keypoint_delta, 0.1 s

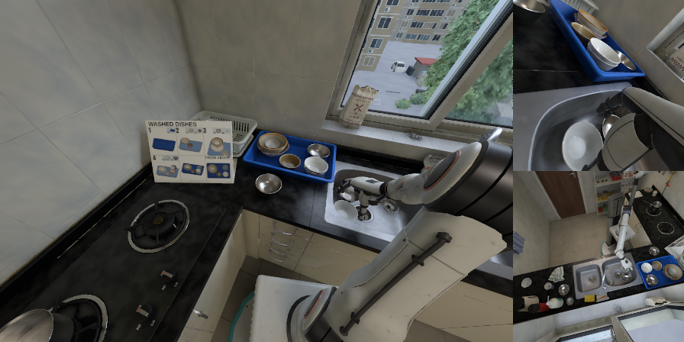R 450 688 469, 0 100 0, -25 0 97, 133, tips 21 -11 177, 34 143 179, 9 143 178, -14 57 93, -30 56 85. Base. Camera 1480, 0 71 71, 100 0 0

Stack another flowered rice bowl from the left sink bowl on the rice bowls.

R500510499t500500500i500500500m500500500r500500500l500500500 B500500500
